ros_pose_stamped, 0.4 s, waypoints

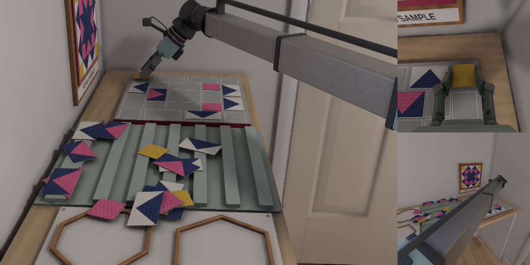R 1150 -234 36, 49 42 -77, 64 -77 -1, 50. Base. Camera 141 730 510, 57 -70 -44, -76 -65 4
pose: {position: {x: 1.1501, y: -0.2338, z: 0.0364}, orientation: {x: -0.885, y: -0.318, z: -0.319, w: 0.121}}
gripper: {position: 0.0501}
base: {forward: 0.0000, left: 0.0000, turn_left: 0.000}

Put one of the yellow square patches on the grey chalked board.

pose: {position: {x: 1.1504, y: -0.2332, z: 0.0335}, orientation: {x: -0.886, y: -0.314, z: -0.320, w: 0.119}}
gripper: {position: 0.0651}
